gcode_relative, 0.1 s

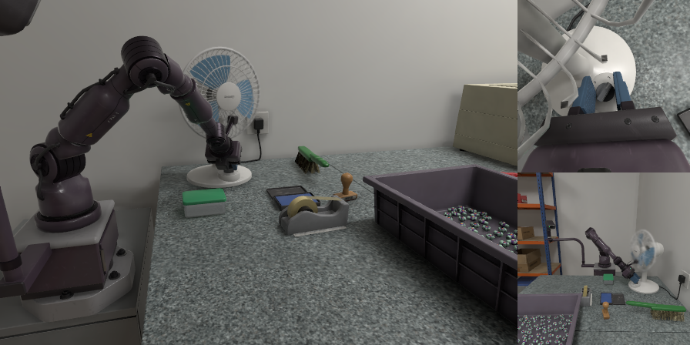R 393 222 64, 28 71 -65, 93 -36 0, 31. Camera 253 -760 361, 22 92 -32, 97 -23 0

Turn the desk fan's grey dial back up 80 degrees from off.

G91 G1 X0.0 Y0.0 Z0.0 A0.0 B0.0 C0.0 S25.8
